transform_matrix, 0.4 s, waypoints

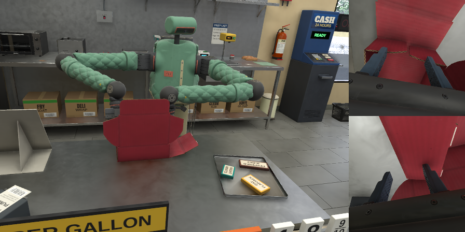R 872 -245 909, 45 13 -88, -26 97 1, 60. L 798 -21 883, 0 0 -100, 97 26 0, 74. Base. Camera 1923 1 1445, -93 1 -38, -2 100 6
right matrix: -0.852 -0.259 0.455 0.872 -0.226 0.966 0.127 -0.245 -0.472 0.006 -0.882 0.909; gripper: 0.060
left matrix: -0.258 0.966 0.000 0.798 0.966 0.258 -0.001 -0.021 -0.001 -0.001 -1.000 0.883; gripper: 0.074
base: 0.000 0.000 0.000

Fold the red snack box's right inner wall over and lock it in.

right matrix: -0.853 -0.263 0.450 0.871 -0.230 0.965 0.128 -0.239 -0.468 0.005 -0.884 0.865
left matrix: -0.258 0.966 0.006 0.797 0.966 0.258 0.003 -0.021 0.002 0.006 -1.000 0.873
